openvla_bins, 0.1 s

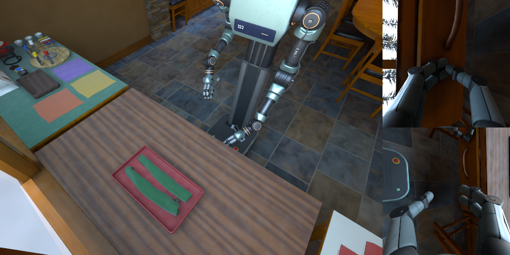R 125 -214 1325, 0 98 19, -51 16 -84, 50, tips 0 -34 146, 12 33 147, -12 33 147. L 210 118 1209, -81 57 14, 31 23 92, 0, tips 0 7 143, 12 -5 146, -12 0 143. Base. Camera 1724, 0 -62 -78

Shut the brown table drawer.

128 128 128 128 128 128 100 128 128 128 128 128 128 128 128 128 127 129 127 128 127 131 1 128 128 128 128 128 128 128 128 128 128 128 128
